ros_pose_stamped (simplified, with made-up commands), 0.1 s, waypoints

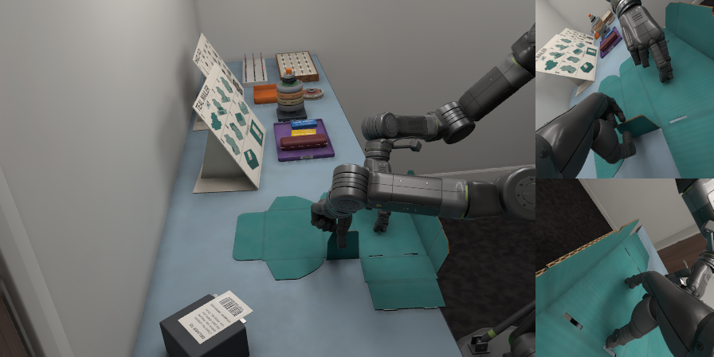R 498 -37 913, 29 4 -96, -5 100 3, 96, tips 14 -11 122, 24 108 123, 6 106 125, -10 40 67, -22 39 60. L 614 101 948, 7 0 -100, -12 99 -1, 10, tips 18 -27 107, 18 -61 108, 6 -44 73, -10 -40 66, -21 -39 60. Base. Camera 747 1003 1617, 1 -88 -48, -100 4 -8
right_pose: {position: {x: 0.4975, y: -0.0372, z: 0.9133}, orientation: {x: -0.023, y: 0.989, z: 0.018, w: 0.147}}
right_gripper: {position: 0.0960}
right_thumb: {thumb_x: 0.0144, thumb_y: -0.0113, thumb_z: 0.1223}
right_index: {index_x: 0.0240, index_y: 0.1077, index_z: 0.1235}
right_middle: {middle_x: 0.0062, middle_y: 0.1060, middle_z: 0.1254}
right_ring: {ring_x: -0.0097, ring_y: 0.0400, ring_z: 0.0666}
right_little: {little_x: -0.0216, little_y: 0.0392, little_z: 0.0596}
left_pose: {position: {x: 0.6137, y: 0.1013, z: 0.9485}, orientation: {x: -0.060, y: 0.997, z: -0.002, w: 0.037}}
left_gripper: {position: 0.0100}
left_thumb: {thumb_x: 0.0175, thumb_y: -0.0274, thumb_z: 0.1067}
left_index: {index_x: 0.0182, index_y: -0.0613, index_z: 0.1080}
left_middle: {middle_x: 0.0062, middle_y: -0.0435, middle_z: 0.0734}
left_ring: {ring_x: -0.0096, ring_y: -0.0401, ring_z: 0.0664}
left_little: {little_x: -0.0215, little_y: -0.0391, little_z: 0.0600}
base: {forward: 0.0000, left: 0.0000, turn_left: 0.000}

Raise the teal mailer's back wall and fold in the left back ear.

right_pose: {position: {x: 0.4949, y: -0.0397, z: 0.8992}, orientation: {x: -0.026, y: 0.990, z: 0.007, w: 0.139}}
right_thumb: {thumb_x: 0.0174, thumb_y: -0.0143, thumb_z: 0.1213}
right_index: {index_x: 0.0255, index_y: 0.1119, index_z: 0.1204}
right_middle: {middle_x: 0.0092, middle_y: 0.1060, middle_z: 0.1254}
right_ring: {ring_x: -0.0098, ring_y: 0.0400, ring_z: 0.0665}
right_little: {little_x: -0.0213, little_y: 0.0389, little_z: 0.0605}
left_pose: {position: {x: 0.6144, y: 0.1006, z: 0.9476}, orientation: {x: -0.060, y: 0.998, z: -0.001, w: 0.035}}
left_gripper: {position: 0.0041}
left_thumb: {thumb_x: 0.0176, thumb_y: -0.0314, thumb_z: 0.1067}
left_index: {index_x: 0.0182, index_y: -0.0563, index_z: 0.1080}
left_middle: {middle_x: 0.0061, middle_y: -0.0437, middle_z: 0.0737}
left_ring: {ring_x: -0.0098, ring_y: -0.0399, ring_z: 0.0658}
left_little: {little_x: -0.0213, little_y: -0.0389, little_z: 0.0603}
base: {forward: 0.0001, left: 0.0002, turn_left: 0.000}
